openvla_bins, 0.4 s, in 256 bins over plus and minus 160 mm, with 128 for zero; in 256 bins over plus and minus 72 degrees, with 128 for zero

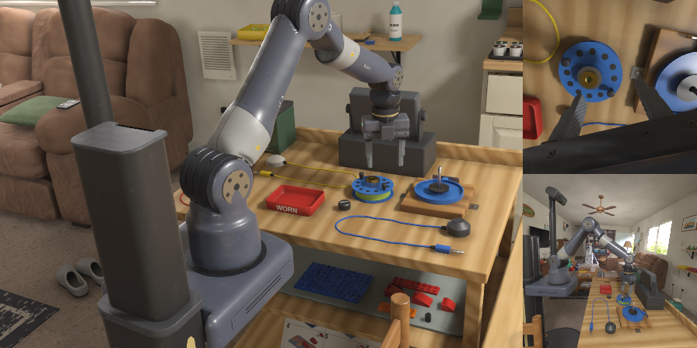R 315 -32 1535, 8 90 43, 100 -6 -7, 66. Base. Camera 751, -9 -90 -43

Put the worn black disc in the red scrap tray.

188 119 91 128 128 128 153 128 128 128
